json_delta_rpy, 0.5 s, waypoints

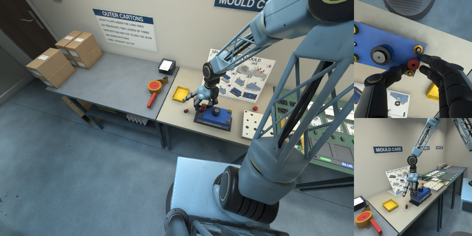R 539 116 90, 0 0 -100, -9 100 0, 32, tips 0 -29 176, 30 27 178, 0 26 178, -30 124 157. Base. Camera 7 213 788, 51 7 -86, 14 -99 0

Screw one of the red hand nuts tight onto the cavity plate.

{"arm": {"position": {"x": -0.6, "y": 0.0, "z": -2.8}, "rotation": {"roll": 0.0, "pitch": 0.0, "yaw": -0.1}, "grip": 0.13, "thumb": {"thumb_x": 0.0, "thumb_y": 5.0, "thumb_z": 0.0}, "index": {"index_x": 0.0, "index_y": -5.8, "index_z": 0.0}, "middle": {"middle_x": 0.0, "middle_y": -5.0, "middle_z": 0.0}, "ring": {"ring_x": 0.0, "ring_y": -0.6, "ring_z": 0.1}}, "base": {"forward": 0.1, "left": 0.0, "turn_left": 0.0}}
